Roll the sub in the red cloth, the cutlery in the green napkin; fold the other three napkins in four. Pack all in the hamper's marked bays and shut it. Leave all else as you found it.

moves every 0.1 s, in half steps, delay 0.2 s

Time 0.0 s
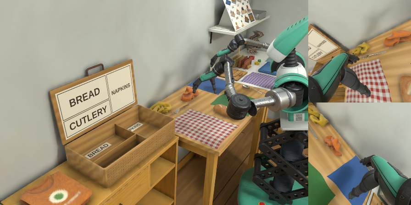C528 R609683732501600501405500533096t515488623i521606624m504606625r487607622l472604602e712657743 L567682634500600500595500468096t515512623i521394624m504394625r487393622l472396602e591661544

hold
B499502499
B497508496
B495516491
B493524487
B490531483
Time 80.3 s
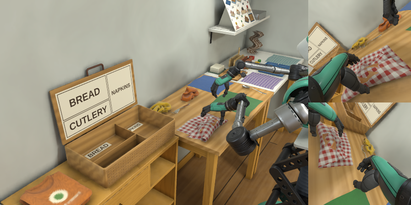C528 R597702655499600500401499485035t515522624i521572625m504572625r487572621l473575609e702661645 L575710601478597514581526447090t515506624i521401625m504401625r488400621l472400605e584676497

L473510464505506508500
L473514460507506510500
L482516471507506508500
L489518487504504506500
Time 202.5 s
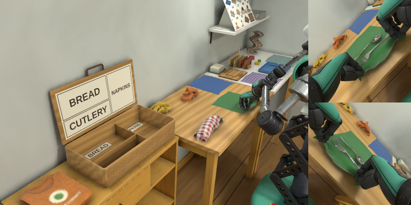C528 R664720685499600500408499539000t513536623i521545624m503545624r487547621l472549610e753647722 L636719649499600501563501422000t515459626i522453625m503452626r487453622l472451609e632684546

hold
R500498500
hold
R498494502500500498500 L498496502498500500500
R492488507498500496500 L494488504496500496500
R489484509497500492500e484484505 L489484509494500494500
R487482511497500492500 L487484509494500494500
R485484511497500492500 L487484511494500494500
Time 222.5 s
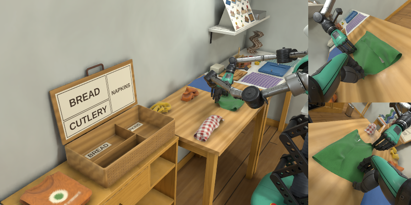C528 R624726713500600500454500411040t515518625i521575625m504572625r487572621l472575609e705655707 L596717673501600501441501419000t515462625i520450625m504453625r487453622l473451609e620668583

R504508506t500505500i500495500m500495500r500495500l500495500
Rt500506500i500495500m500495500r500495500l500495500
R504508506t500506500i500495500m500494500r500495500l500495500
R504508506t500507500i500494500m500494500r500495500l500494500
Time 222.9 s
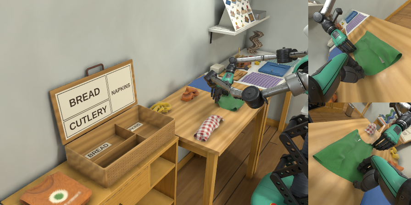C528 R624725714500600500454500411032t515521625i521570626m504567626r487566621l472569609e705655707 L596717673501600501441501419000t515462625i520450625m504453625r487453622l473451609e620668583

R504508506t500507500i500494500m500494500r500495500l500494500 Li499514494
R504508506t500508499i500494499m500494499r500495500l500494500
R504508506t500508499i500493499m500493499r500495500l501494500
R504508506t500508499m501498499r500495500l501494500
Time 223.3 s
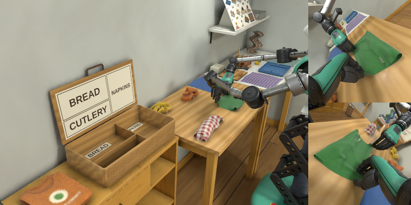C528 R624725714500600501454501411021t515527625i521564626m503563626r487559622l472561609e705655707 L596717673501600501441501419000t515462625i520450626m504453626r487453622l473451609e620668583

R505508508i500496501r500495500l500494500
Rt500505500i500497501r500495500l500494500
R504508506t500505500i500497500m500499500r500495500l500494500
Rt500505500i500500499r500495500l500495500
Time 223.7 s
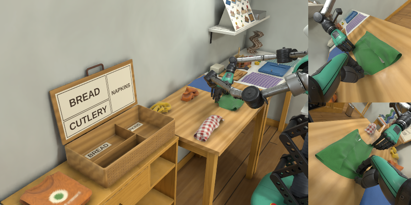C528 R625725715500600500454500411010t515535624i521559626m504561625r487553622l472554610e705655707 L596717673501600501441501419000t515461625i520450626m504453626r487453622l473451609e620668583

R504510506t500505500r500496500
Rt500505500
Rt500505500
Rt500506500i500499500
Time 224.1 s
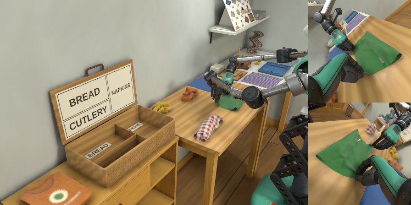C528 R625725715500600500454500411006t515541625i521561626m504561625r487547622l472549610e705655707 L596717673501600501441501419000t515461625i520450626m504453626r487453622l473451609e620668583

hold
Rt501505498i500495499m500498499r500507500l500508500
Rt501514494i500489497m500493498r500505500l500506500
Rt502521491i499485495m500491497
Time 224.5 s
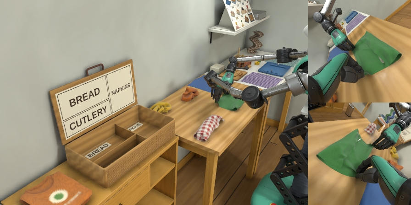C528 R625725715500600500454500411002t515545625i521562626m504562626r487549622l472551610e705655707 L596717673501600501441501419000t515461625i520450626m504453626r487453622l473451609e620668583

Rt502521491
hold
R504508504t502521491
R506500504500504498500
R510492505500506498500
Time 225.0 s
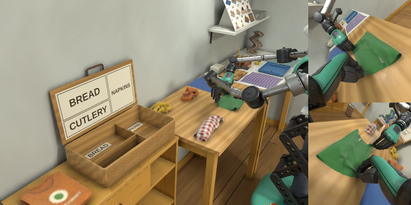C528 R625725715500600500454500411000t515546624i520561626m503560626r487552622l472555610e705655707 L596717673501600501441501419000t515461625i520450626m504453626r487453622l473451609e620668583

R512486505500508500500
R512482503500508500500
R512480503500508500500e526486520
R510478503500506500500
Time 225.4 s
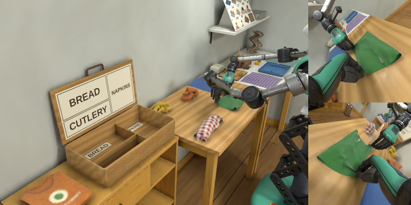C528 R627723716500600500450500413000t515549623i520561626m504559625r487552622l472555610e710654710 L596717673501600501441501419000t515461625i520450626m504453626r487453622l473451609e620668583

R512480503500508500500
R512482503500508500500
R508488503
hold
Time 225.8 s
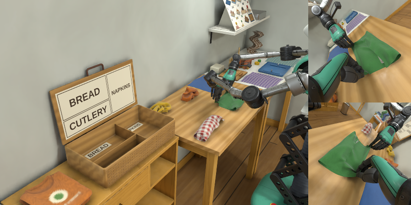C528 R628719716500600500445500416000t515549623i520561626m504559625r487552622l472555610e715652714 L596717673501600501441501419000t515461625i520449626m504453626r487453622l473451609e620668583

R502498502
hold
R502496502 L500498498
R508486497502502504500 L508488493500498504500
R514474493504504506500 L515476489503498508500
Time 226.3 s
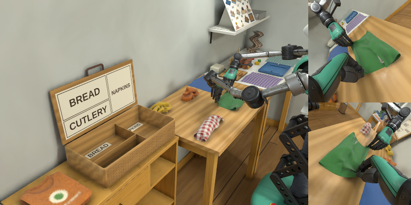C528 R629718715500600500445500416000t515549623i520561626m504559625r487552622l472555610e715652714 L596717673501600501441501419000t515461625i520449626m504453626r487453622l473451609e620668583

R519470489507506508500 L521470484505498510500
R521470484507506508500 L525470484505496508500
R525474482505504508500 L527476482505496508500
R527478482505504508500 L529480482505498508500
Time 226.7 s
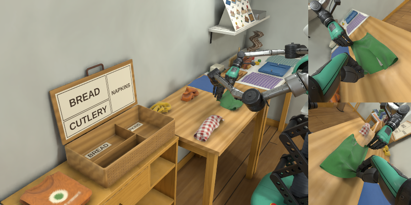C528 R631713713495600504442500418000t515549623i520561626m504559625r487552622l472555610e724650718 L599712671495600504443500418000t515461625i520449626m504453626r487453622l473451609e620670575

R531482480507506510500 L530482478505498510500
R534484477507506510500 L532482476505496510500
R540484473507506510500 L538486473507496510500
R542486471507506510500e561482510 L540488471507498510500
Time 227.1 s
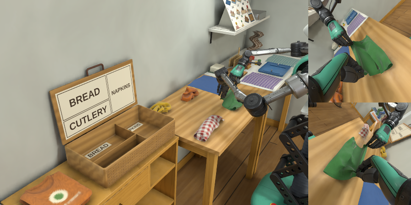C528 R637709709489599509439500421000t515549623i520561626m504559625r487552622l472555610e735648721 L605708667488599507445499417000t515461625i520449626m504453626r487453622l473451609e620672566

R542490471507506510500e559480508 L540490471507498510500
R538494473507506510500 L538494471507498510500
R536500475507504510500 L536502475507498510500
R532506478507504508500 L532506478505498508500
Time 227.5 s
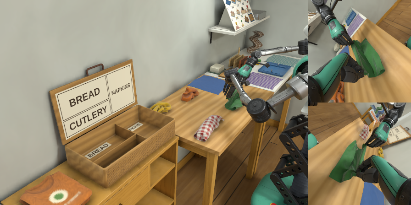C528 R645707703483597515436500423000t515549623i520561626m504559625r487552622l472555610e747645723 L613706661480597512446500416000t515461625i520449626m504453626r487453622l473451609e621674556

R531512480507502508500 L530512478505496508500
R529518480505502508500 L528518478505496508500
R527520480505502508500 L527522480505498508500
R527524480506502506500 L525522482505498508500
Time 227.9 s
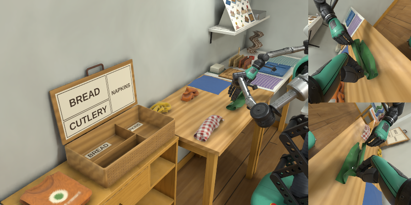C528 R651709699477595520434500425000t515550623i520561626m504559625r487552622l472555610e755644722 L619708656474595516449500414000t515461625i520449626m504453625r487453622l473451609e624676548

R525522482507502508500 L523522482505498508500
R523522482507502508500 L523522484505498508500
R521520486504502506500 L521522484503498508500
R519520487504502504500 L521520484502498506500
